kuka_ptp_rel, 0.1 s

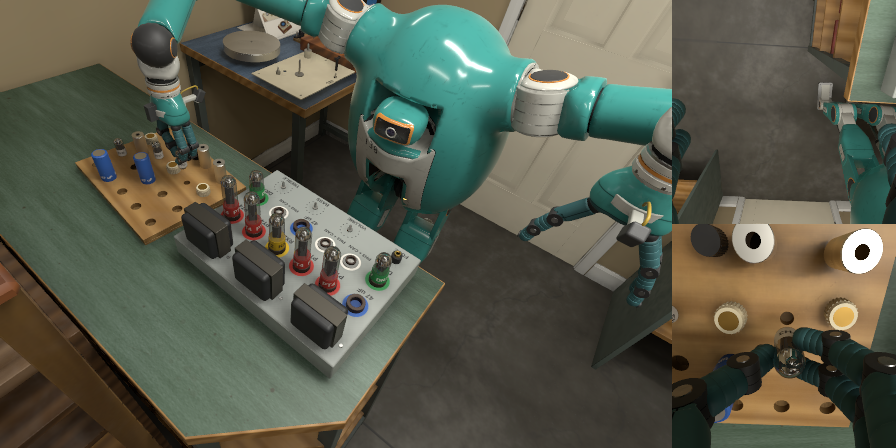R joints 98 87 -89 105 101 -77 -52, 454 -353 101, 1 0 -100, 0 100 0, 9, tips 0 -13 145, 12 14 146, -12 13 146. L joints 100 107 -64 114 -64 104 -56, 342 401 273, 0 0 -100, 0 -100 0, 126, tips 0 75 145, 12 -74 147, -12 -74 147. Torso joints 467. Base. Camera 824 298 650, -59 -35 -73, -61 79 11

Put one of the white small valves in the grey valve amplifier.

R: PTP_REL {A1 1.71, A2 0.11, A3 1.55, A4 -0.48, A5 1.52, A6 -3.05, A7 -0.10}
R: GRIP(0.0)
L: PTP_REL {A1 0.00, A2 -0.03, A3 0.00, A4 0.02, A5 0.00, A6 0.01, A7 0.05}
